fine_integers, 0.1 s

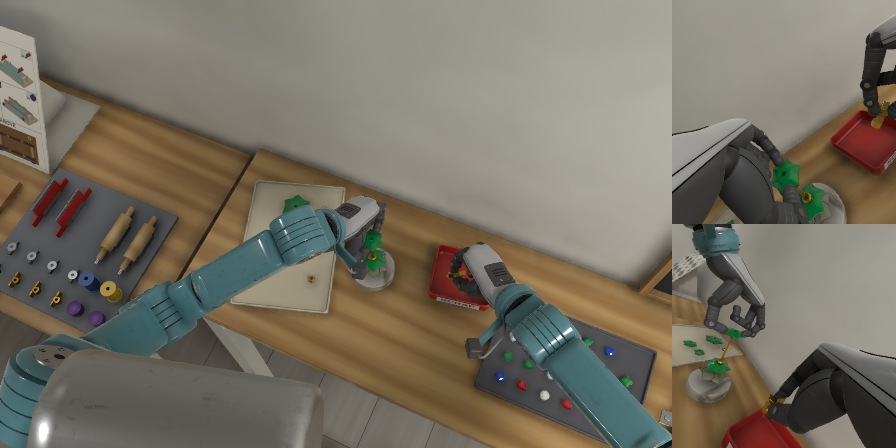R 491 -92 1021, 11 41 -91, 75 56 34, 0, tips 15 38 124, 16 55 125, 6 45 63. L 484 58 1022, 2 -21 -98, -100 0 -2, 15, tips 17 -25 107, 17 -67 107, 6 -43 66. Base. Camera 68 -161 2038, 37 25 -89, 45 -89 -7
49119,-9201,102137,-12757,-27105,-6529,0,1482,3763,12406,1629,5471,12480,624,4479,6258,48371,5838,102190,21213,-21200,2514,1541,1687,-2493,10676,1744,-6724,10742,621,-4343,6567,0,0,0

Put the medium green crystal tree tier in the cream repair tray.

49103,-9212,102146,-12755,-27104,-6529,57,1622,4688,12115,1765,4633,12173,621,4479,6246,48306,7241,104370,21207,-21192,2483,51,1709,-2987,10517,1758,-6170,10546,620,-4339,6462,-5,1,1
